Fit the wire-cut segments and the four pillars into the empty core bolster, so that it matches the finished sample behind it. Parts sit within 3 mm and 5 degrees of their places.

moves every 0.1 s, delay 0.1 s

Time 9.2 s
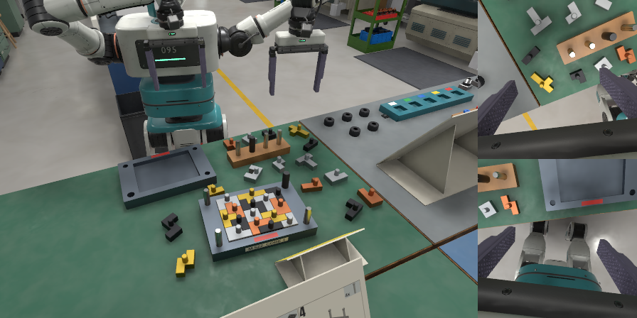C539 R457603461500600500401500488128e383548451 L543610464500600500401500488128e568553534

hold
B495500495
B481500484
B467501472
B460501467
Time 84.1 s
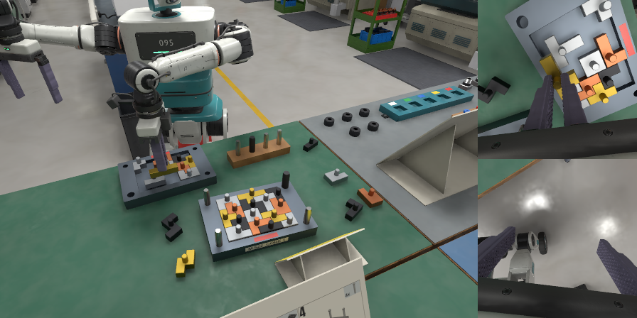C539 R346611462499600500403499525128e306575516 L446641413500600501495499600013e499575465

hold
hold
hold
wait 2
L501499499
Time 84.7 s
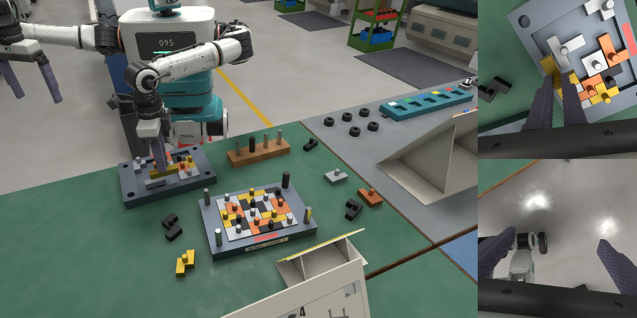C539 R346611462500600500403499525128e306575516 L446641412500600500495500600013e499575465

hold
L500499500
hold
L499504501
L499514501
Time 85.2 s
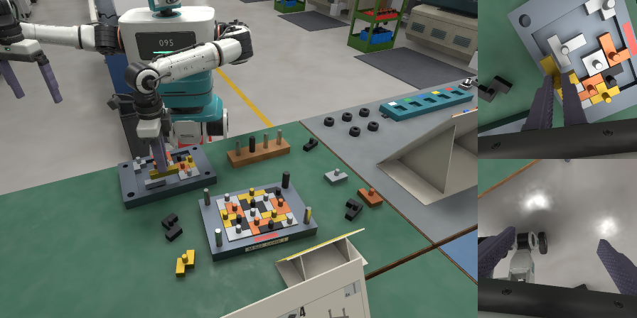C539 R346611462500600500403499525128e306575516 L446641412500600500495500600013e499575465

L499518501
L500514500
L500510500
L500508500
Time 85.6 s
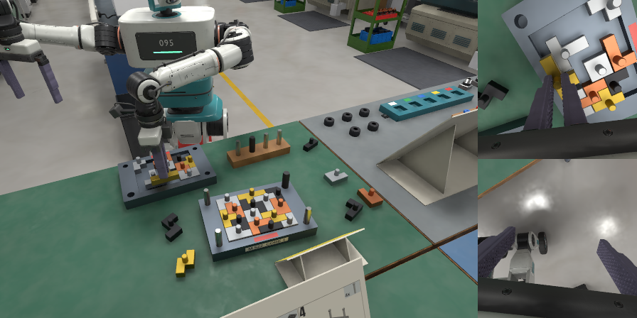C539 R346611462500600500403499525128e306575516 L446648412500600500495500600013e499578465

L500509501
L500509500
L500507500
hold
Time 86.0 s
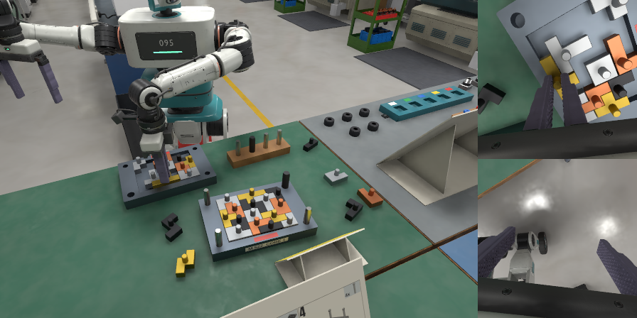C539 R346611462500600500403499525128e306575516 L446652412500600500495500600013e500581464

hold
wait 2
L500501500500500501510
L500501500500500501509
L500501500500500500500
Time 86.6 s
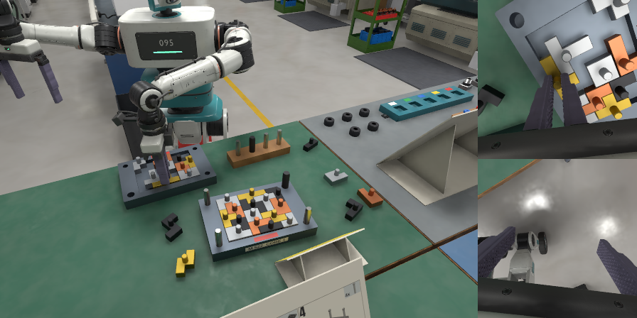C539 R346611462500600500403500525128e306575516 L446653412500600500495500600013e500581464

hold
hold
hold
L500494500
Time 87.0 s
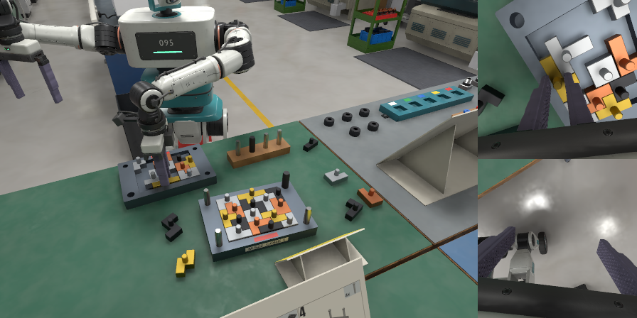C539 R346611462500600500403499525128e306575516 L446653412500600500495500600022e500581464

L500485500
L505479502500499500512e506486503
L514478507500498500500
L529481513500495500500
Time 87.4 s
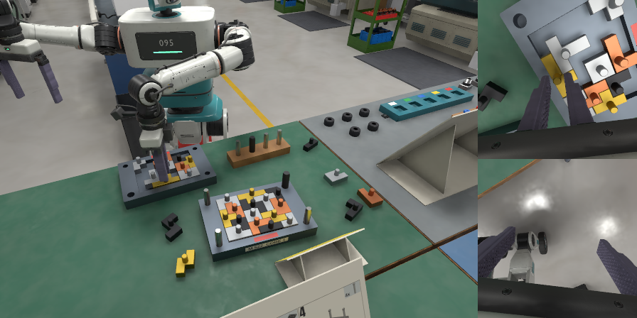C539 R346611462500600500403500525128e306575516 L447646413500600500494500600022e504576465

L545486519500492500500
L555490523500491500500e560489517
L558492525501490500500e558490522
L558494525501490500500e555494526
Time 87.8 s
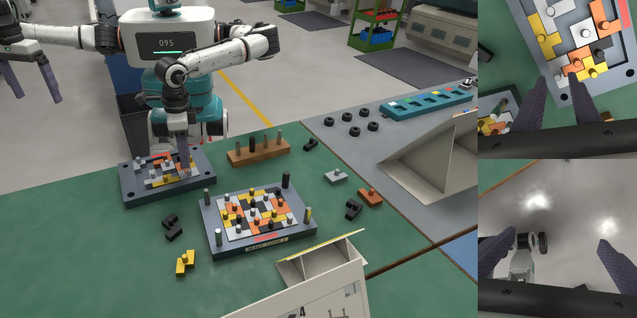C539 R347611462500600500403500525128e306575516 L467640422500600499483501598034e528571472

L558495525501490500500e552498529
L559496526501490500500e549500533
L559497526501490500500
L559498525501490499500
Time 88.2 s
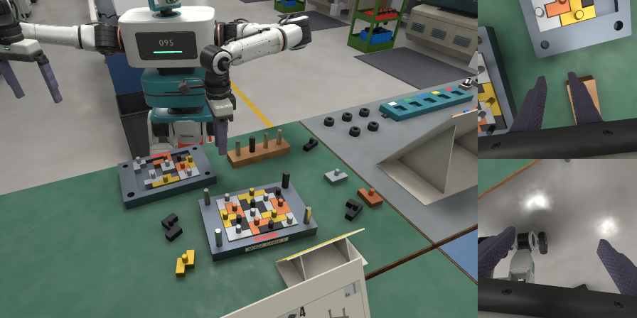C539 R346611462500600500403500525128e306575516 L493638433499600499468501595034e551571487

L559498525501489499500
L559499525501489500500
L559499525501490500500e529510543
L558500525501490499500
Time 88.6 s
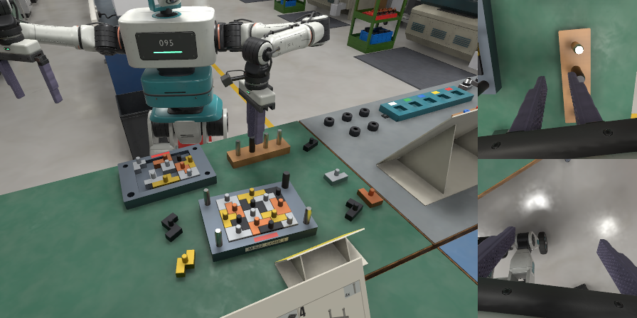C539 R346611462500600500403500525128e306575516 L519637444499600499453500588034e566576506

L558501525501490499500
L558503525501490499500
L558504525501490499500
L555508524501491499500
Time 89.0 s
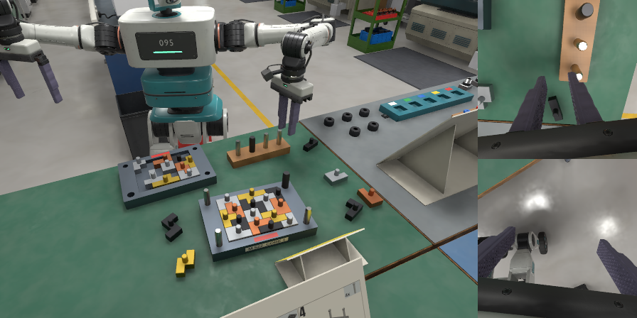C539 R346611462500600500403500525128e306575516 L541638453499600500442500581034e573582521

L549516521500492499500
L535523515500494499500
L516526507
L503520501
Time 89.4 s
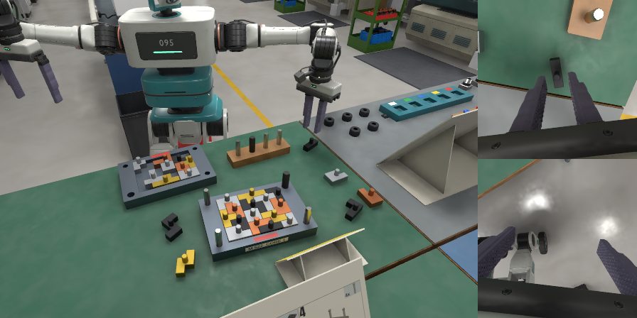C539 R347611462500600500403500525128e306575516 L562646463500600500432500573034e576590536

L500509500
L500502500
hold
hold
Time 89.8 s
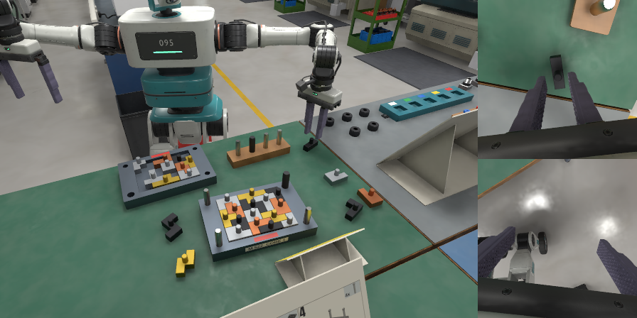C539 R346611462500600500403499525128e306575516 L562650463500600500432500573034e576590536

hold
L499509499
L498517499
L499517500501500501500
L500512500500500501466
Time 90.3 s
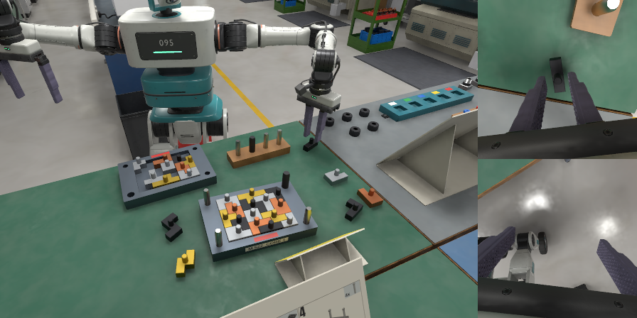C539 R346611462500600500403499525128e306575516 L562654462500600500432500573034e576590536

L500506500
hold
hold
L500500500
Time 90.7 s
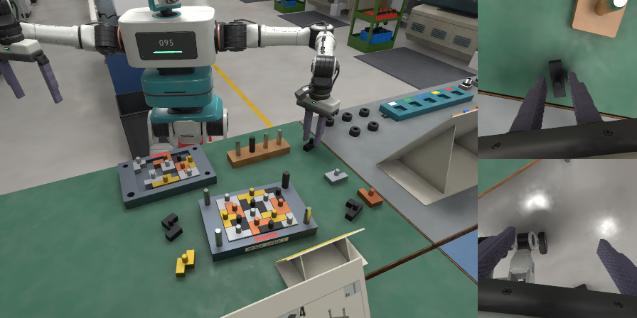C539 R346611462500600500403499525128e306575516 L562657462499600500432500573031e576591536

hold
L500499500
L500490500
L500480500
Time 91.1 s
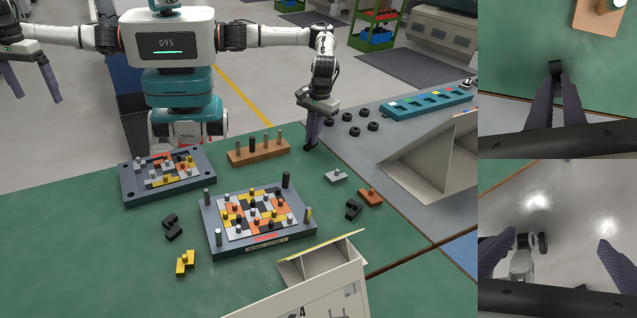C539 R347611462500600500403499525128e306575516 L562655462499600500432499573013e576591536

L500473499500500499500
L500470499
L500469500
L499470500
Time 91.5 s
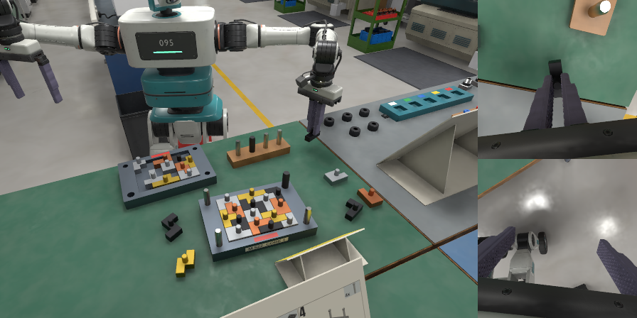C539 R346611462500600500403499525128e306575516 L562643462500600500432500573013e576589535

L495472499
L488475498500501500500
L470482494500503500500
L452489491500504500500e495484479
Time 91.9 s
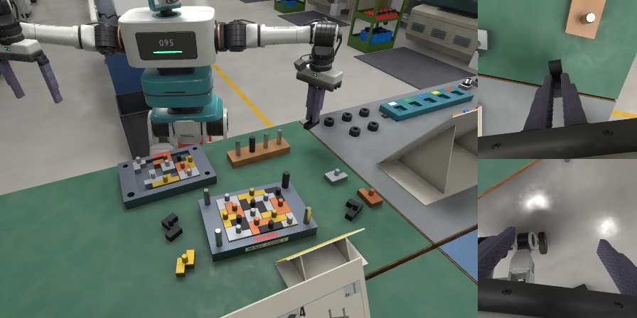C539 R347611462500600500403499525128e306575516 L558633462500600500433500574013e576587532

L441494489500504500500
L438495489500505501500
L437499489500505501500
L437499488500505501500e483480462
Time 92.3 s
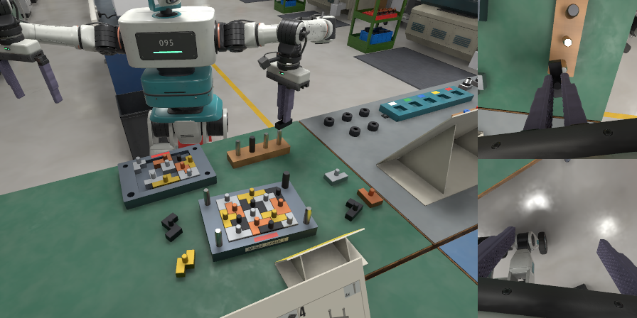C539 R347611462499600500403499525128e306575516 L529631456501600500439501579013e571578516

L436500488500505501500e478479459
L436501488500505501500e473480458
L436502489500505501500
L436502488499505501500
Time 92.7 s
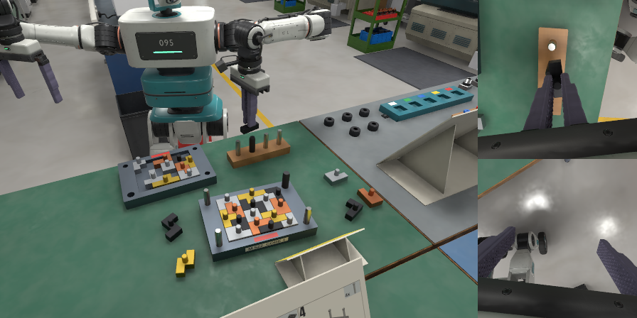C539 R346611462499600500403499525128e306575516 L501631451501600501445500584013e559570498

L436503488499505501500
L437504488500505501500e456489462
L437504488500505501500e452491465
L436504487499505501500e449495468
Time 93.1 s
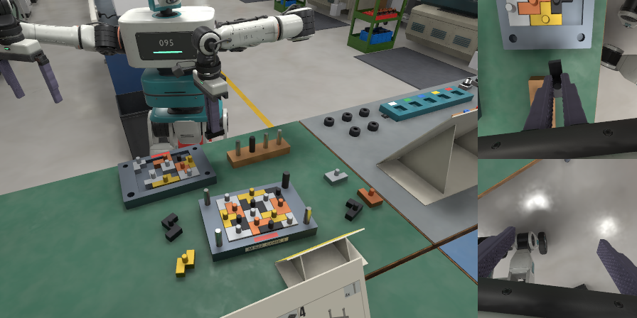C539 R346611462499600500403499525128e306575516 L474633447501600501452500588013e540565481

L436506487499505501500e446498472
L437507487499505501500e444501476
L439509488500504501500e444505480
L443511489500504501500e447507485
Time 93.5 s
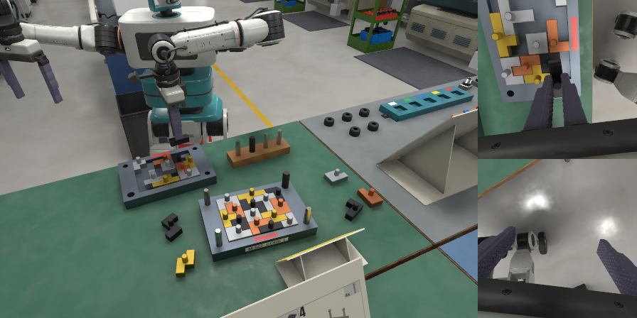C539 R346611462499600500403499525128e306575516 L446636442501600501458499591013e515565470

L456512491499504501500
L472511494
L487507496499501501500
hold
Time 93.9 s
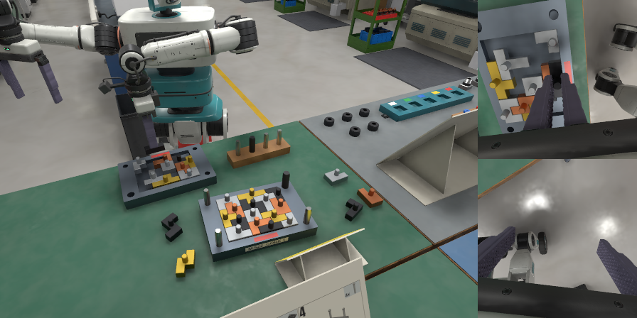C539 R346611462499600500403499525128e306575516 L433641439500600500462500592013e502569467

hold
hold
L499509499
L498517499
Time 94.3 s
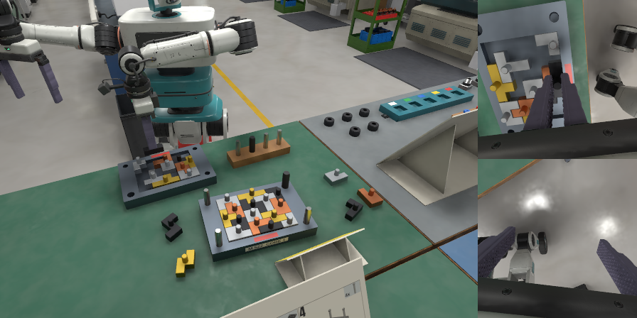C539 R346611462500600500403499525128e306575516 L433641439500600500462500592013e502569467

L498517500
L500512500
L500510500
L500509500
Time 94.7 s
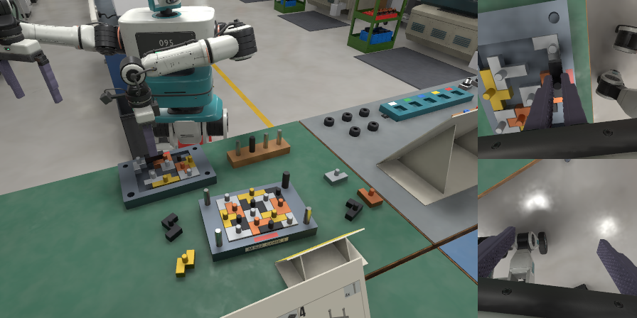C539 R346611462500600500403500525128e306575516 L432648439500600500462500592013e502572466

L500509500
L500509500
hold
L500501500
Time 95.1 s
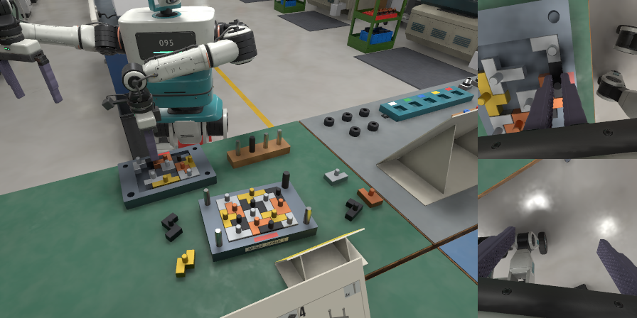C539 R346611462500600500403499525128e306575516 L432652439500600500462500592013e502575465

hold
hold
L500501500500500500510
L500501500500500500509
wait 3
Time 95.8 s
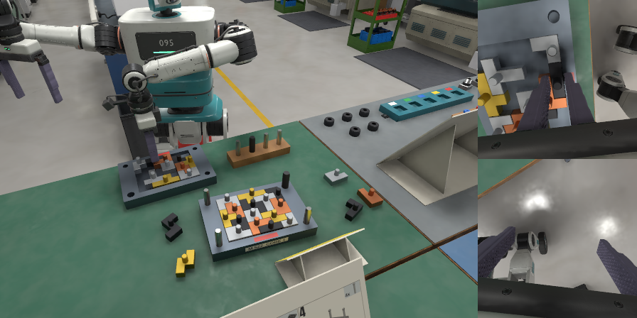C539 R346611462500600500403499525128e306575516 L432652439500600500462500592022e502575465

hold
L500495500e499494501
L500486500e499490502
L505480499500498500512e505489503
L514480498500495500500e513489504
